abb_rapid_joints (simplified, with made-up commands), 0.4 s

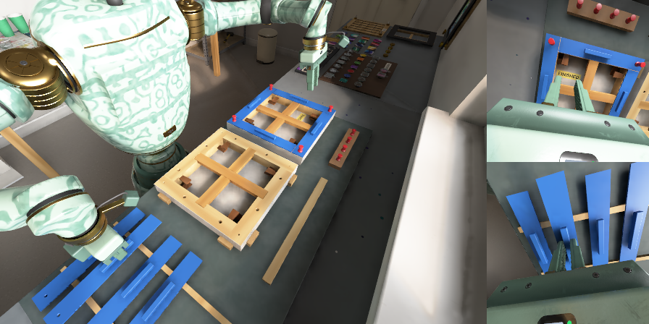R joints 69 79 -64 123 117 -107 -14, 400 -370 62, 0 0 -100, 100 2 0, 11. L joints 96 67 -74 105 120 -112 73, 523 367 164, 22 0 -98, -1 -100 0, 26. Torso joints 255. Base. Camera 720 -350 562, -36 54 -76, 82 57 1
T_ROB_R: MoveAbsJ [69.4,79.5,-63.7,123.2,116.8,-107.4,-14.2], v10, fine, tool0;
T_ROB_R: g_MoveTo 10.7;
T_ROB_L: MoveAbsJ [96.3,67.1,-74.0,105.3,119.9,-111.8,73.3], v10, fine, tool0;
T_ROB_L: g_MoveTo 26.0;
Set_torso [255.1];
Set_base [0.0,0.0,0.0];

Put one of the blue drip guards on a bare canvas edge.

T_ROB_R: MoveAbsJ [76.8,64.4,-64.9,126.1,124.6,-121.1,-9.0], v300, fine, tool0;
T_ROB_R: g_MoveTo 0.0;
T_ROB_L: MoveAbsJ [96.3,67.2,-74.0,105.4,119.9,-111.8,73.3], v10, fine, tool0;
